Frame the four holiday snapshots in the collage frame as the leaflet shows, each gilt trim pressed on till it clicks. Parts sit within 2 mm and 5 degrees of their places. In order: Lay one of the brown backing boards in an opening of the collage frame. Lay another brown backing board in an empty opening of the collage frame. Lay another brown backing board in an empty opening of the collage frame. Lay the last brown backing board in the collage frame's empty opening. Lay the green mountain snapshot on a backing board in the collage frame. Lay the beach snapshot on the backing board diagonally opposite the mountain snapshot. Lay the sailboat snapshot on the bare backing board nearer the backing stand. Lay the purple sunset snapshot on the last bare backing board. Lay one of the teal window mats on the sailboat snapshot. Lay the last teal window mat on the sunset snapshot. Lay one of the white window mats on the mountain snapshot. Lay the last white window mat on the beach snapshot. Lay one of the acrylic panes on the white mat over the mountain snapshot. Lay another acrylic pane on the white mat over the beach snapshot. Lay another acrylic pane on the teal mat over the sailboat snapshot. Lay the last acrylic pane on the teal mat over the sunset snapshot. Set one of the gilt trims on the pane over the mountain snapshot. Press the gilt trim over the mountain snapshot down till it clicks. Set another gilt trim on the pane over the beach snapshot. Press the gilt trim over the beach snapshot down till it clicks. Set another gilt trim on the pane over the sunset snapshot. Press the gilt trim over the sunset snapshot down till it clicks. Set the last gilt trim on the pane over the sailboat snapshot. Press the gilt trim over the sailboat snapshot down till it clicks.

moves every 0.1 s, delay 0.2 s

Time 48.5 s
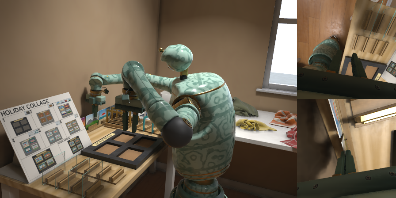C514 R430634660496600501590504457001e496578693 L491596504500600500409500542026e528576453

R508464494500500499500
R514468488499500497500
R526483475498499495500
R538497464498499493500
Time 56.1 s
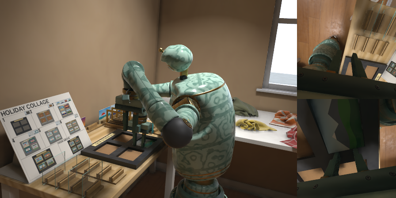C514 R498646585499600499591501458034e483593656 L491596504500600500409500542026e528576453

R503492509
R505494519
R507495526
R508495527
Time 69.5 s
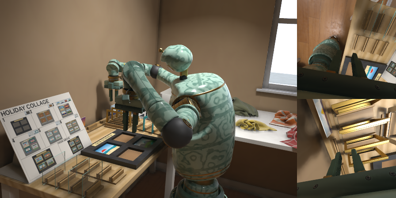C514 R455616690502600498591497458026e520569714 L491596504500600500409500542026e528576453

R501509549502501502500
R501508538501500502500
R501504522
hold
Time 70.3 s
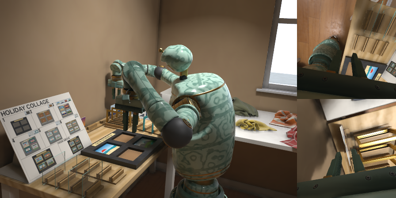C514 R456620716499600500590501457026e528571719 L491596504500600500409500542026e528576453

R500508500
R500516500
R500520500501500500500
R499520500
R499519500
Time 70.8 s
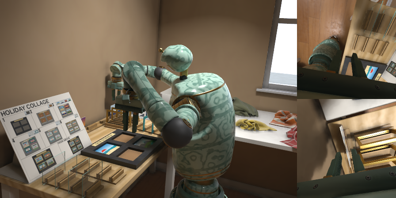C514 R456623716499600500590501457026e528573719 L491596504500600500409500542026e528576453

R500518500
R501511500
hold
hold
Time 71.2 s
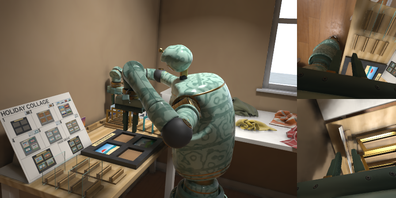C514 R455632716499600501591501458026e527576720 L491596504500600500409500542026e528576453

R500499500500500500474
hold
hold
hold
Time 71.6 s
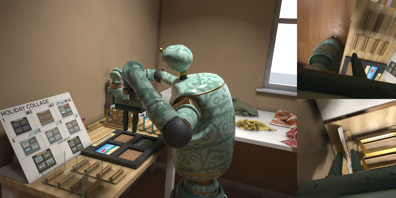C514 R455633716499600501590501457005e528577720 L491596504500600500409500542026e528576453

R500497500
R500485500
R501471500
R501461499
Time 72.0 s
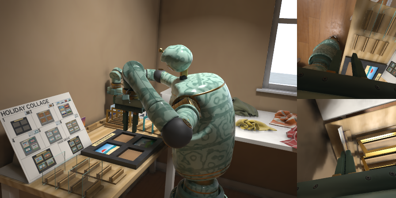C514 R455632716500600501591501458001e527577720 L491596504500600500409500542026e528576453

R502458497
R503458491
R505460483500500499500
R507468470499500497500
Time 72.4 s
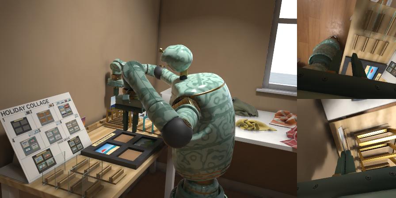C514 R456616715499600501590501457001e528571719 L491596504500600500409500542026e528576453

R510477458499500496500
R512488450499500495500
R513495446499500495500
R514499445498500495500
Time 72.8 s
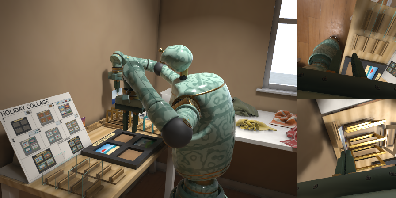C514 R459604701503600500590498458001e526564717 L491596504500600500409500542026e528576453

R514500444498500495500
R514500444498499495500
R514500443498499495500
R514499443497500495500
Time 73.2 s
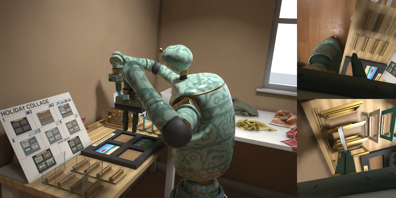C514 R464603679509600499590491458001e522563714 L491596504500600500409500542026e528576453

R514499444497500495500
R513500444498500495500
R513500444498500495500e471509476
R514500443498500495500e471509473
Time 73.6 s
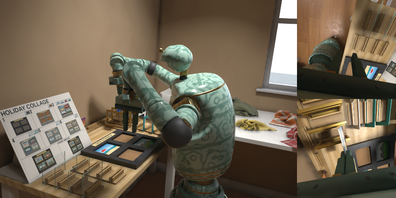C514 R469603655516599496590484459001e513563708 L491596504500600500409500542026e528576453

R514500443498500495500
R514499443497500495500
R513499444497500496500
R513500444498500496500
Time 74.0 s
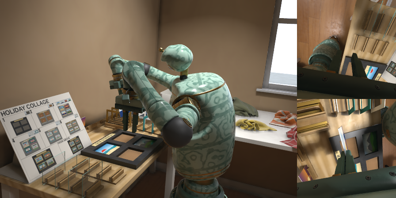C514 R475603632523597495588477459001e501565696 L491596504500600500409500542026e528576453

R513500443498500495500
R514503443497500495500
R513507444497500495500
R513513446498500496500e484520456
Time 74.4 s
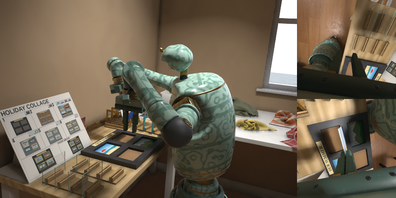C514 R480603609529595493587470460001e490567680 L491596504500600500409500542026e528576453

R513519447498500496500
R512526450498500496500
R511530453497500496500
R511533455497500496500
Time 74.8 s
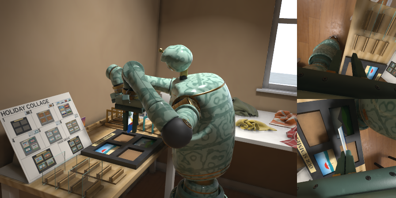C514 R485609587535593491585464461001e484574662 L491596504500600500409500542026e528576453

R511534456498500497500
R509530462498500498500
R507523471498501498500
R504513484
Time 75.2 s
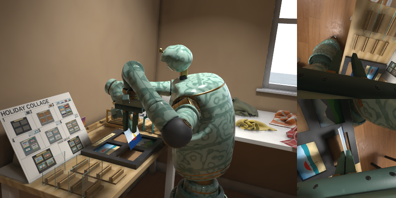C514 R489622569540591490583459462001e482584645 L491596504500600500409500542026e528576453

hold
hold
hold
R501504499500499500500
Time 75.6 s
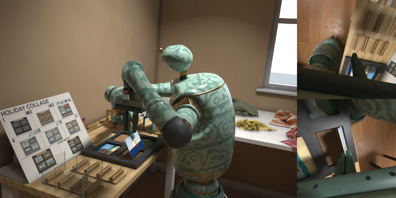C514 R490627563541590489582458462001e483588639 L491596504500600500409500542026e528576453

R501507498501499500500
R501508498502499499500
R500507498
R501505497500500500500
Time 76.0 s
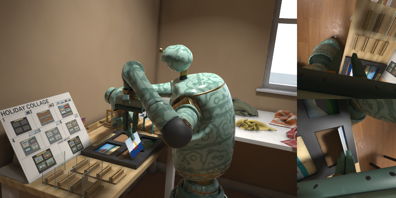C514 R491629562542590490582458463001e483589638 L491596504500600500409500542026e528576453

R502504497498501501500
R503504499497501502500
R503506501495502503500
R504506501495503502500
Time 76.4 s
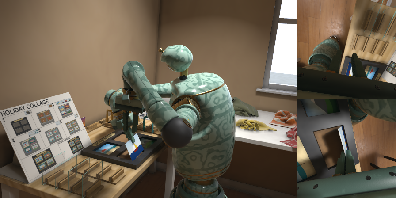C514 R491631562542590489582457462001e483590637 L491596504500600500409500542026e528576453

R503504501495502502525
R502502500497501501500
hold
hold
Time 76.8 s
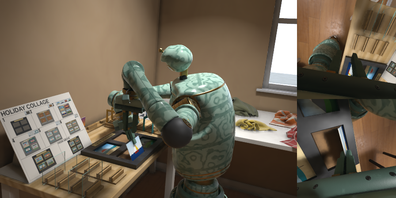C514 R492633562539591483583458463018e483594642 L491596504500600500409500542026e528576453

R500500501
R495502504501500503500e501501502
R489505506502501506500
R485508508502501506500
R484511508502500505500
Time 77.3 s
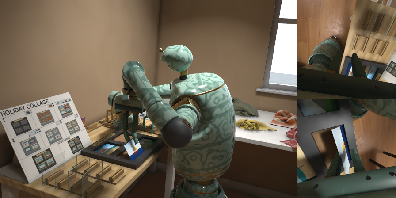C514 R491634563537591483583459463026e484595642 L491596504500600500409500542026e528576453

R486513507503500505500
R491514504503500505500
R494516503502500506500
R495515502502500506500
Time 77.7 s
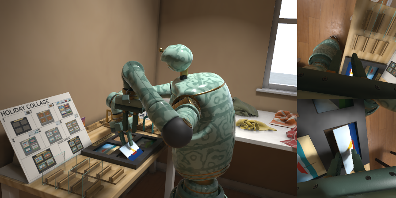C514 R485638566530594486586467461026e483594644 L491596504500600500409500542026e528576453

R492509504503500506500
R489503505503500506500
R492500504
R497499502
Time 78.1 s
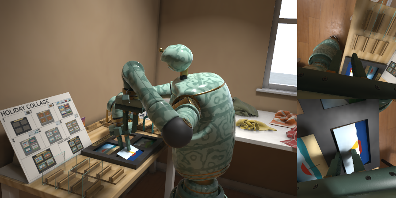C514 R482644567522597489588475460026e484595644 L491596504500600500409500542026e528576453

hold
hold
R504491513500500501500 L491498503500511500500
R508482527501500502500 L480497506500523500500
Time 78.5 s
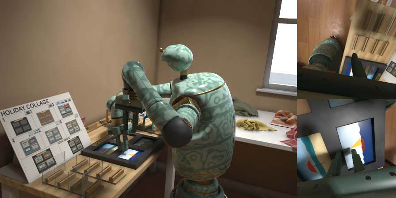C514 R480644568519598491589479459026e483593644 L491596504500600500409500542026e528576453

R511479540501500502500 L471501510499533500500
R513480547501500502500e502491545 L467506511499538500500
R515480551501500502500e506492549 L464509512499542500500
R515479552502500502500e509489548 L463509512499543500500e474489512
